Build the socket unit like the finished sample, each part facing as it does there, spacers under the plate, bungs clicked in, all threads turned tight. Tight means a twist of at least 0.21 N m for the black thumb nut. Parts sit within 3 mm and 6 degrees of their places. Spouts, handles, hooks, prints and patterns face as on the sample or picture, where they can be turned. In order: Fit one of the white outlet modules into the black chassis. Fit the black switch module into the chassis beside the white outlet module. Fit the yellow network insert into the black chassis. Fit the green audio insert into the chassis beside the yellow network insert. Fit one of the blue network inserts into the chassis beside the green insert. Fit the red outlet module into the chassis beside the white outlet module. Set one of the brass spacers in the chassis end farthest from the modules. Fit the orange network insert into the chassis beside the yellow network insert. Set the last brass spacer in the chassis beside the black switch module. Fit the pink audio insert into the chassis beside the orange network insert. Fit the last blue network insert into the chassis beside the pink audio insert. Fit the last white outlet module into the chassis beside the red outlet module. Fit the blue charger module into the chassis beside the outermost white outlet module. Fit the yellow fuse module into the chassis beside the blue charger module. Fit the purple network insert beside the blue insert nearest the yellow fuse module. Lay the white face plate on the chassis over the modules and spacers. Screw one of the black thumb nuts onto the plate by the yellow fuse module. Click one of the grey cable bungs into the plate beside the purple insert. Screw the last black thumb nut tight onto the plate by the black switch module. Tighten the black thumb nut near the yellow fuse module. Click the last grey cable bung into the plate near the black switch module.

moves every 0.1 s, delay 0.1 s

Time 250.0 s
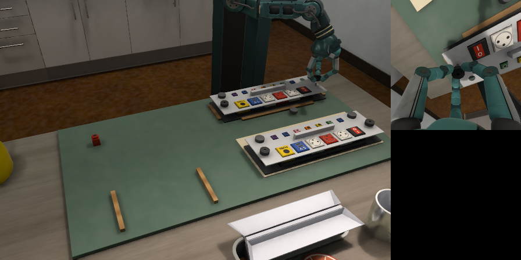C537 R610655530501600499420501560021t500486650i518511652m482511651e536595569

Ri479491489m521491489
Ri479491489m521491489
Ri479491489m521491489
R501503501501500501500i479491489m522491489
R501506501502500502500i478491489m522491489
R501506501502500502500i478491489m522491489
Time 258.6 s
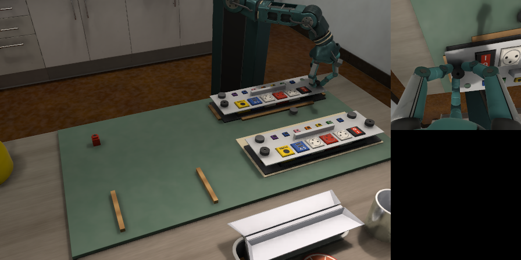C537 R610660530499600500404500528024t500484650i520511652m480511652e536595567

R500499502500450500500t500497500i501501500m498501500
R499500502500444500500t500492500i504502500m496502500
R499500501500440499500t500491501
R499500500500439499500t500493502m498501501
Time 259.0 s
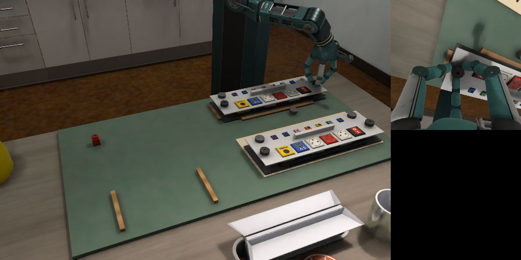C537 R610660531499600499405499469029t500481650i521512652m478512652e539593563

R499499499500439500500t500496502
R498499498500439500500
R499500498500439500500
R499500498499439500500t500499500
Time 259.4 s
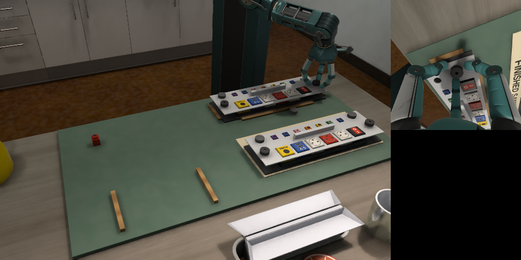C537 R609660531501600499462499408038t500473652i524514652m476514653e550587553

R500499499498439500500i500500501
R500499500498439500500
R500499501498439500500
R500500501498439500500
